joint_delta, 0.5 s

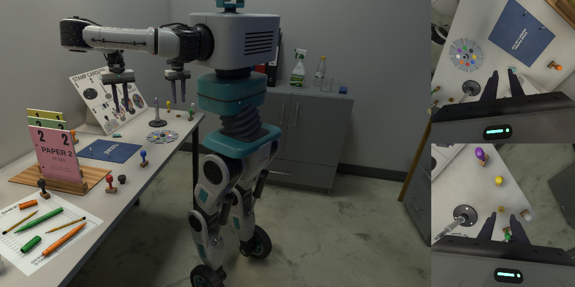R joints 90 23 -108 85 -88 72 -102, 496 -103 855, 0 0 -100, -29 -96 0, 39. L joints 98 54 -109 106 91 -76 -148, 446 263 905, 0 -1 -100, 34 94 0, 28. Torso joints 387. Base. Camera -627 837 1313, 60 -67 -44, -74 -68 2

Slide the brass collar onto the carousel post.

R465484488476474466498500 L481547489501478518484500 B500500500
